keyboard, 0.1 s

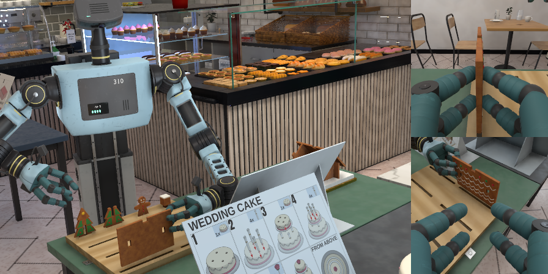R -399 538 1375, 84 53 -14, -17 0 -99, 24, tips 19 -20 131, 19 20 131, -19 20 131, -19 -20 131. L -134 646 1406, -77 14 -62, -62 0 78, 1, tips 18 8 131, 19 -9 131, -19 -9 130, -19 8 130. Base. Camera 736, -1 28 96, 100 5 0

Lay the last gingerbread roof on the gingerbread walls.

L> d9 r19 w5 i1 q1 j1 x1
